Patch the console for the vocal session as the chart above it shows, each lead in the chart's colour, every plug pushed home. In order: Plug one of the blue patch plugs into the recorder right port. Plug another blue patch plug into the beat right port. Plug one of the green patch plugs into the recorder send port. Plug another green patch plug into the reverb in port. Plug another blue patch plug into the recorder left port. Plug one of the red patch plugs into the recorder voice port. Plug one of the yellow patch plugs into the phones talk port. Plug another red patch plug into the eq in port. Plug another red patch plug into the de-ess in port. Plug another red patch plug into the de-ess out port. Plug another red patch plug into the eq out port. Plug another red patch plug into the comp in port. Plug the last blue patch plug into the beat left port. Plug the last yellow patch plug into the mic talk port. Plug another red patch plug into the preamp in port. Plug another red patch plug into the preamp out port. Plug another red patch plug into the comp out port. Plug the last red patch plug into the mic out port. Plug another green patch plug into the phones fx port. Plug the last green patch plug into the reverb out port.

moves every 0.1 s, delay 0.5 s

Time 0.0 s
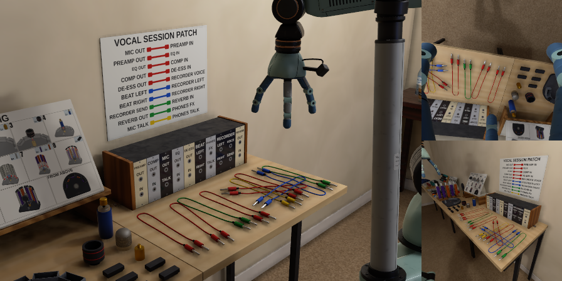C520 R543590541499600500410499456142t500418647i571541647m429541647e626521516

hold
B504499503
B513498511
B526497522
B539495533
B550494541
B558494547
B561494550
B562494552
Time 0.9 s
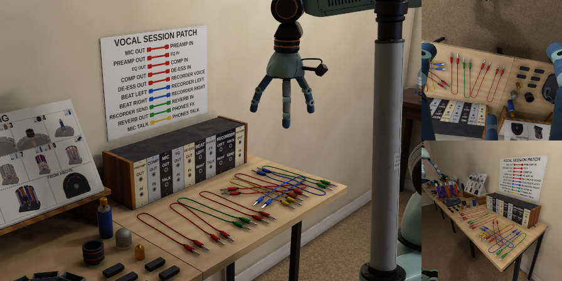C520 R541590542499600500412499453142t500418647i571541647m429541647e624521521

B560494551
B555494547
B547494540
B537495531
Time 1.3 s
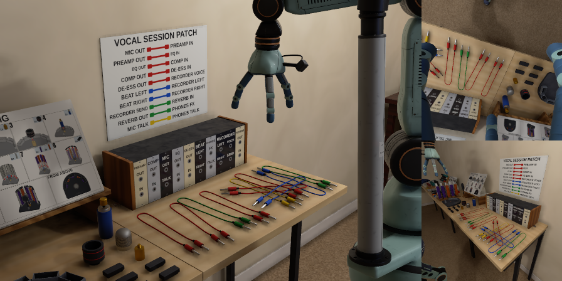C520 R528590554499600500419499441142t500418647i571541647m429541647e614521543

B525497521
B512499510
hold
hold
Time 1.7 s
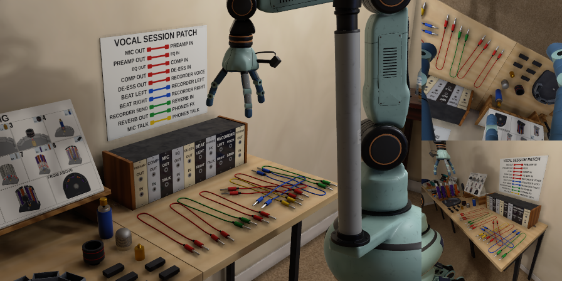C520 R514590563500600499428499430142t500418647i571541647m429541647e601521564

hold
hold
hold
hold
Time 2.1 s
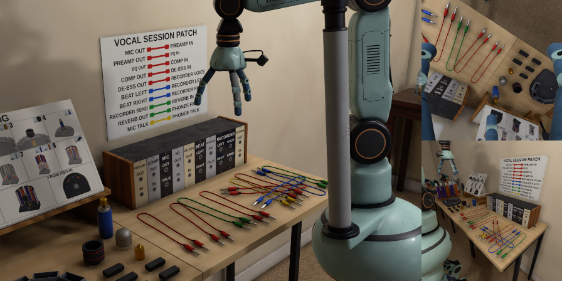C520 R509591565500600499431499427142t500418647i571541647m429541647e596521570

hold
R500501500
R500505500e500505500
R501511500e500512501
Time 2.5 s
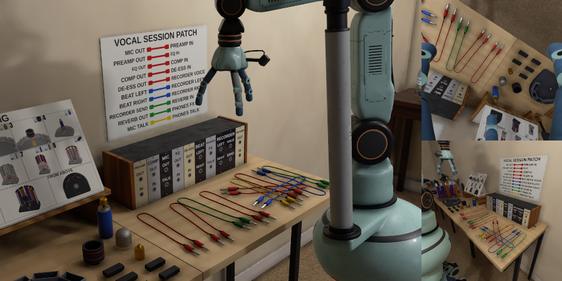C520 R510590564500600500431499428142t500418647i571541647m429541647e597521570

R501517499e500520501
R501521498500500500500e500524501
R500526499e499525501
R499524501e500523501
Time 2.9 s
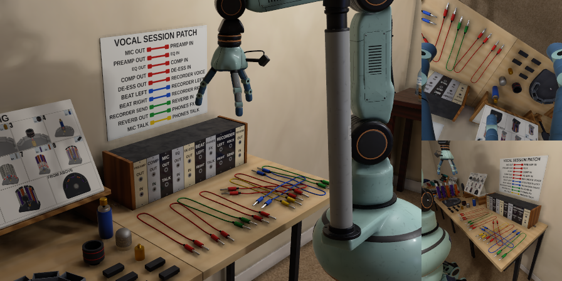C520 R509591565500600499431499428142t500418647i571541647m429541647e596522570

R499521502e500522501
R500519501e501521501
R500520500e500521501
R500520500e500520501
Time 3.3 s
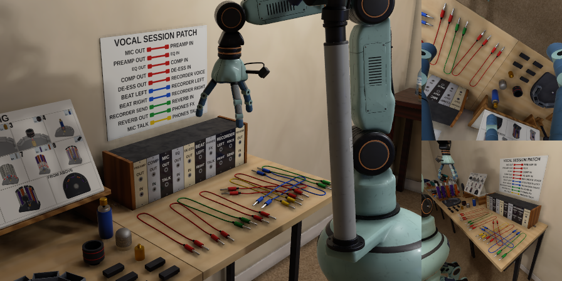C520 R510601564500600499431499427142t500418647i571541647m429541647e596531570

R500520500e500519501
R500518500e500519501
R500520500e500520501
R500521500e500520502
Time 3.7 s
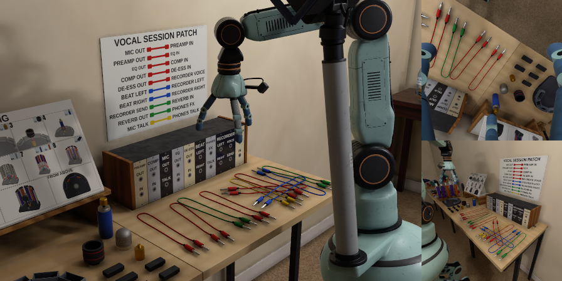C520 R510610564500600499431499428142t500418647i571541647m429541647e596541571

R499521501e500520502
R499520501e500520502
R500519500e500520503
R500517500e501521504
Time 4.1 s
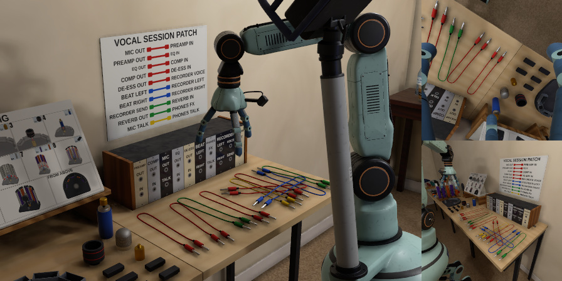C520 R510619564500600499431499428142t500418647i571541647m429541647e596549571

R500511500e501518504
R500504499e501509502
hold
R500501500
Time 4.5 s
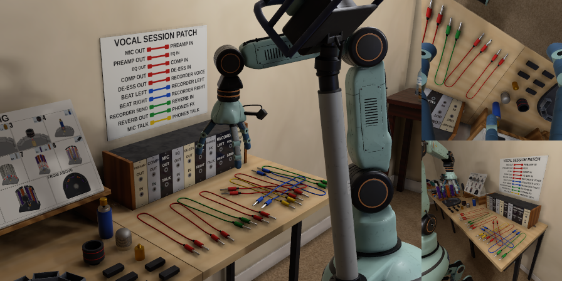C520 R510628565500600499431499428142t500418647i571541647m429541647e596558572

R500502500500500500500
R500501500
Rt500504500i496498500m504498500
R500500502t500512500i490494500m510494500
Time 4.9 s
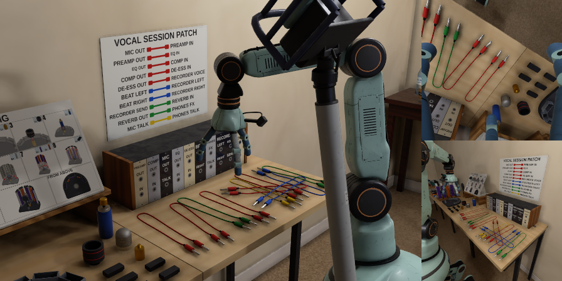C520 R510630564500600499431499427142t500418647i571541647m429541647e596563573

R501501503i490494500m510494500
R502502505t500510499i491495499m509495499
R503502508t500506500i491495500m509495500
R503502511500499500500t500505500i490495500m510495500
R504503514t500505500i490494500m510494500
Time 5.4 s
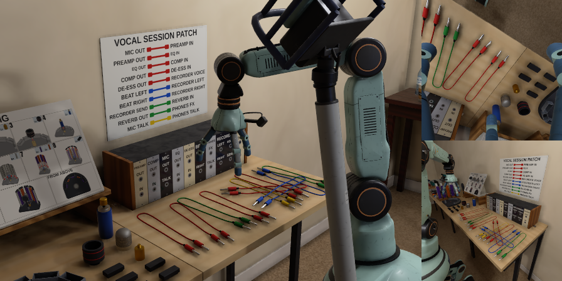C520 R510631564500600499431499427142t500421647i568539647m432539647e596563573

R505504517501499500500t500507500i490494500m510494500
R507504520501499500500t500508500i490494500m510494500
R508505523500499500500t500508500i490494500m510494500
R508505525500499500500t500508500i490494500m510494500
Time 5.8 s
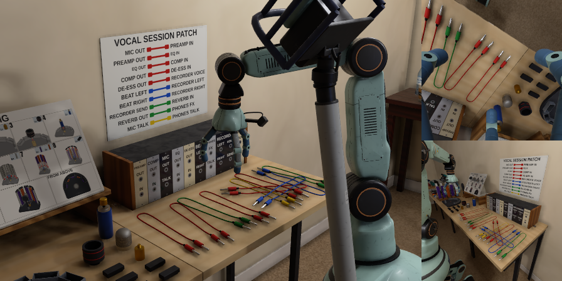C520 R511631567500600499431499427114t500434647i556532647m444532647e598562573

R509506529501498500500t500508500i490494500m510494500
R510507532t500509500i489494500m511494500
R511508534t500511500i489494500m511494500
R512508537501499499500t500512500i489494500m511494500
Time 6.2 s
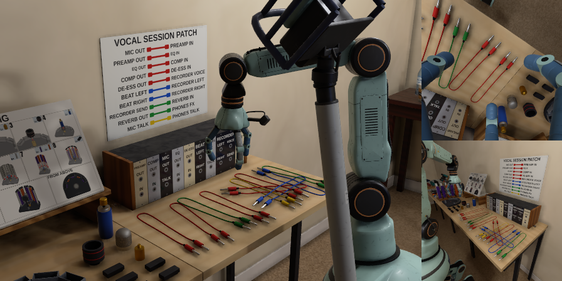C520 R513633575499600500432499426089t500442647i543525647m457525647e600562572

R512509540t500512500i489494500m511494500
R512510540500499500500t500512500i490494500m510494500
R513511541501498500500t500513500i495497500m505497500
R513511540t500513500i496498500m504498500
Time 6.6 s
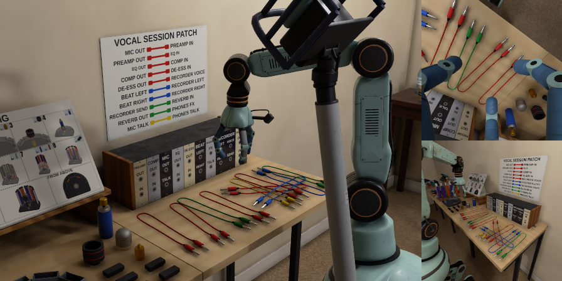C520 R517636588499600499434499425064t500453647i531518647m469518647e602562569

R513511540501499499500t500503499i496497498m505497498
R513511541501499500500t500510495i485491492m515491492
R512512541501499500500t500503499i496498498m503498498
R512512540501499500500t500511497i490494495m510494495
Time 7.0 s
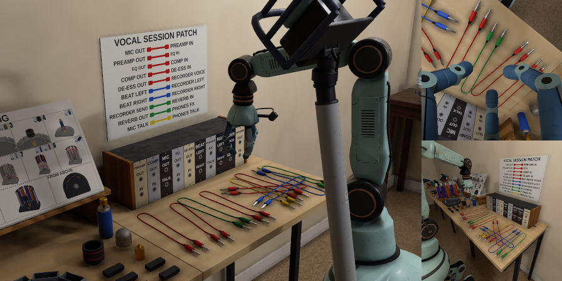C520 R523640606499600499435499424035t500468647i519511647m481511647e599562567

R512513540501499500500t500515494i486492491m514492491
R513513540501498499500t500498502i508504504m493504504
R512513540t500493504
R512514540501499500500
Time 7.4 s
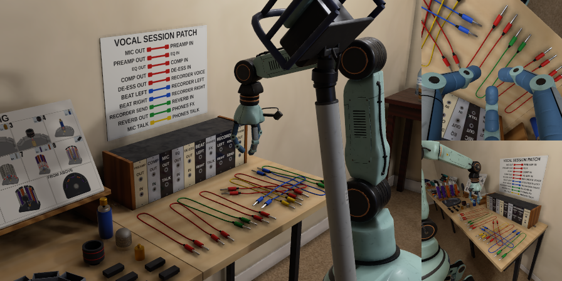C520 R529644623499600500437499423013t500479644i510506643m490506643e593562569

R512515539500499500500
R512516539
R511518540501499500500m499501500
R511518539501498500500
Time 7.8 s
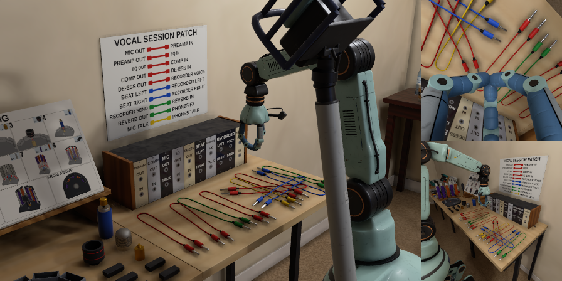C520 R534650641500600500439500421006t500486644i509504643m491504643e586564577

R512519537
R512520536
R511522535501499500500
R510523533
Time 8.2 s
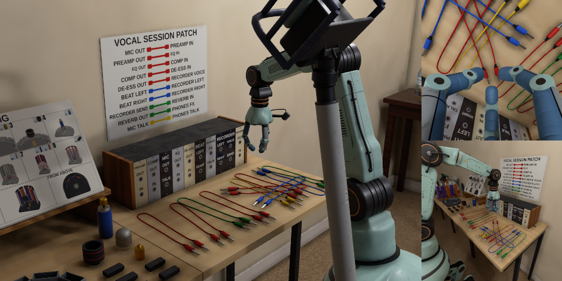C520 R540657658500600499440499420022t500480646i517509647m484509647e580569588

R509523530
R507523526
R506523521
R506523518
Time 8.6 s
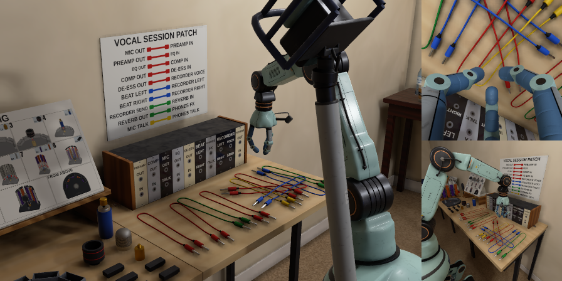C520 R545665674500600499441499419023t500480646i517509647m483510647e577575601

R505521514
R503520511
R502518507
R502516504
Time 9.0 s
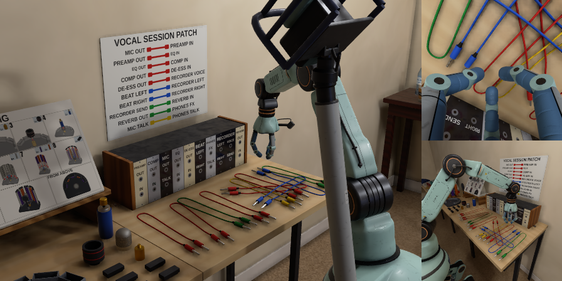C520 R549675687500600499442499419023t500480646i517509647m483510647e576582612

R501513502
R500510501
R500507501
R500504501
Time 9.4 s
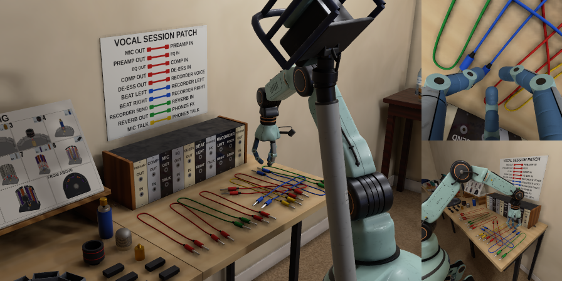C520 R550684693500600500442500419023t500480646i517509647m483510647e575587618

R500502500
hold
hold
hold
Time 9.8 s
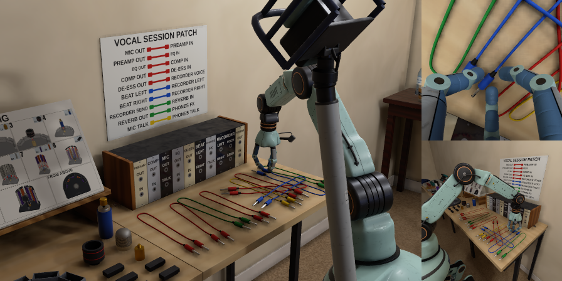C520 R551690694500600500442500419023t500480646i517509647m483510647e574589619

R498500500500499500500
R496502501500498500500
R495503501500497500500
R495502501500497500500
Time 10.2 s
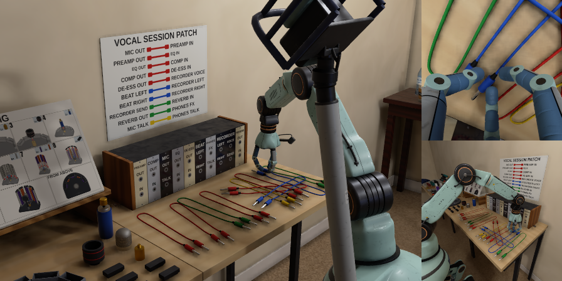C520 R551691694500600500442500419023t500480646i517509647m483510647e574589619

R495502501500498500500
R495503500500498499500
R495503500500498499500
R495503501500498500500
R497504501
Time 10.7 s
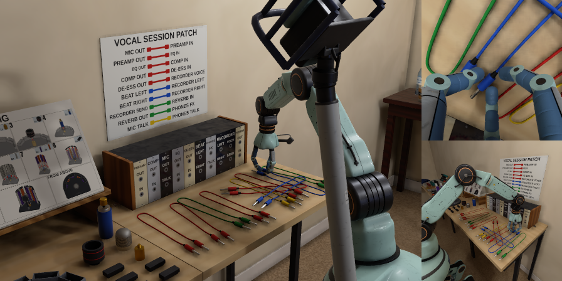C520 R549691694500600500444500417023t500480646i517509647m483510647e573590620

R498505501
R498506501
R499505501
R500505501
